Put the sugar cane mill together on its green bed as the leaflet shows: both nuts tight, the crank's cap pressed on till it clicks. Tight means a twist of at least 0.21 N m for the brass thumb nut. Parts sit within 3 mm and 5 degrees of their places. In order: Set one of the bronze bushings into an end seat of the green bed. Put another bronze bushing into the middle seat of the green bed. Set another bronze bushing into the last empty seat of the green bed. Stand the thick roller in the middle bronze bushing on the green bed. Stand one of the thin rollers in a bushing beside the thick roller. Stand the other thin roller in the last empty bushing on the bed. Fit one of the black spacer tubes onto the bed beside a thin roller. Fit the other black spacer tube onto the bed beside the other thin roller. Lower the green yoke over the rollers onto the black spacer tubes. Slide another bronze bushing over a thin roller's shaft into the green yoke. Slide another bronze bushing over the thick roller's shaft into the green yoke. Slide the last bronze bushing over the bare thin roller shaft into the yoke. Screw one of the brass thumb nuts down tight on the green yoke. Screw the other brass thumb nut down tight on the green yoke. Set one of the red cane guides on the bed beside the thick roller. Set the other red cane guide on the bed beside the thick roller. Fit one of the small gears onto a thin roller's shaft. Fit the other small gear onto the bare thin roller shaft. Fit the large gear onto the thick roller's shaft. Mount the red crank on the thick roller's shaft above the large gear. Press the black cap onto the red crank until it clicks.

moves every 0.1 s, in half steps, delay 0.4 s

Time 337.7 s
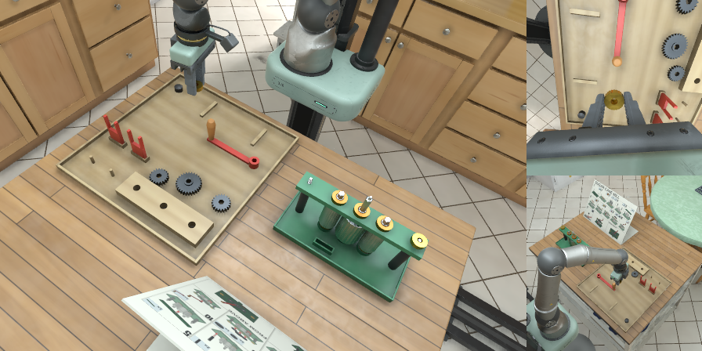C554 R477641409500600500468500405029e529532464

R582500429498448500500
R582500429500448500500
R582500429500448498500
R582500429498448498500
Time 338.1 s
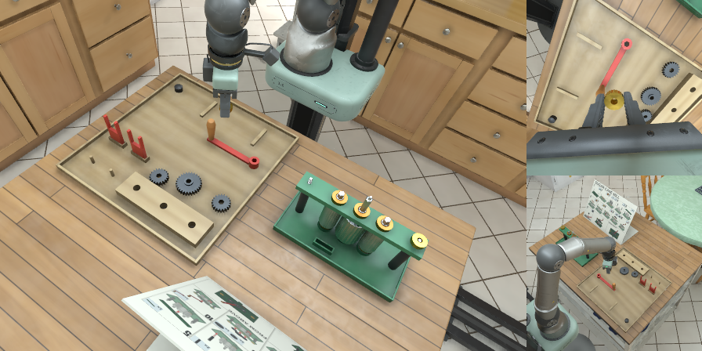C554 R495641393500600501508501400029e531533460

R582500429498448500500
R579500430500448500500
R577500434500452500500e504522448
R569502440498456500500e508522451
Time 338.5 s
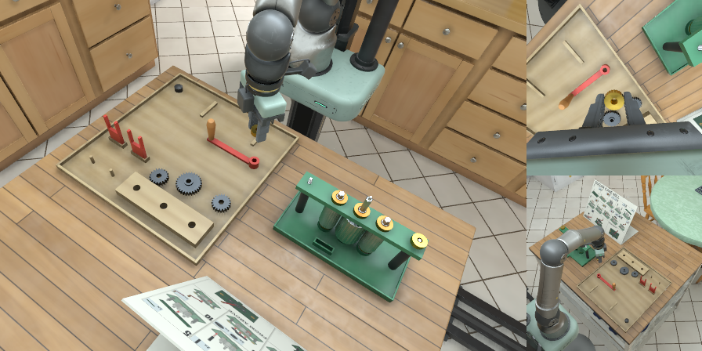C554 R513641378500600501547501412029e531535452

R554508454498466500500
R535514470500478498500
R515510487500490500500
R505502497
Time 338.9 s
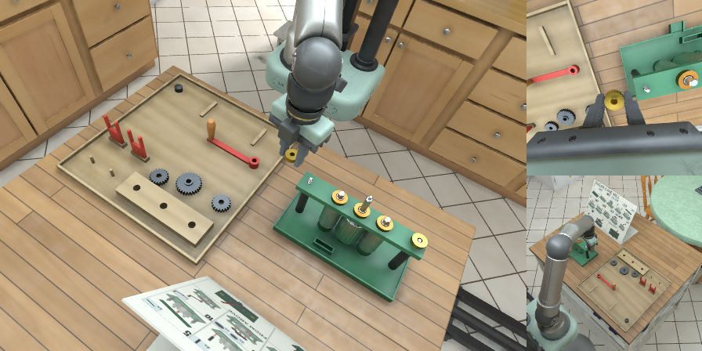C554 R531641362500600501577500436029e530539441

hold
hold
hold
R500502498500500498500
